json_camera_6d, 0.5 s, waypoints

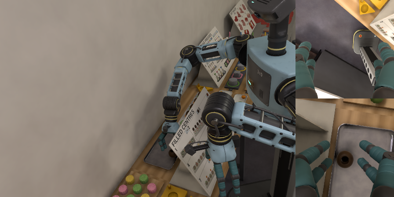R 111 242 1217, 0 99 12, -92 -5 40, 50, tips 19 -33 131, 19 33 131, -19 33 131, -19 -32 131. L 207 205 703, 20 80 56, -9 -55 83, 112, tips 19 66 131, 19 -66 131, -19 -66 131, -19 66 131. Base. Camera 1823, -19 -81 -56
{"right": {"position": [0.111, 0.242, 1.217], "rotation": [-0.399, 0.108, -0.911, -0.917, -0.051, 0.396], "gripper": 0.050, "thumb": [0.019, -0.033, 0.131], "index": [0.019, 0.033, 0.131], "middle": [-0.019, 0.033, 0.131], "ring": [-0.019, -0.032, 0.131]}, "left": {"position": [0.207, 0.205, 0.703], "rotation": [-0.976, 0.213, 0.035, -0.092, -0.555, 0.827], "gripper": 0.112, "thumb": [0.019, 0.066, 0.131], "index": [0.019, -0.066, 0.131], "middle": [-0.019, -0.066, 0.131], "ring": [-0.019, 0.066, 0.131]}, "base": [0.000, 0.000, 0.000]}

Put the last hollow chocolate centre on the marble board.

{"right": {"position": [0.118, 0.269, 1.237], "rotation": [-0.399, 0.108, -0.911, -0.917, -0.051, 0.396], "gripper": 0.050, "thumb": [0.019, -0.033, 0.131], "index": [0.019, 0.033, 0.131], "middle": [-0.019, 0.033, 0.131], "ring": [-0.019, -0.032, 0.131]}, "left": {"position": [0.207, 0.205, 0.703], "rotation": [-0.976, 0.213, 0.034, -0.092, -0.554, 0.828], "gripper": 0.112, "thumb": [0.019, 0.066, 0.131], "index": [0.019, -0.066, 0.131], "middle": [-0.019, -0.066, 0.131], "ring": [-0.019, 0.066, 0.131]}, "base": [0.000, 0.000, 0.000]}
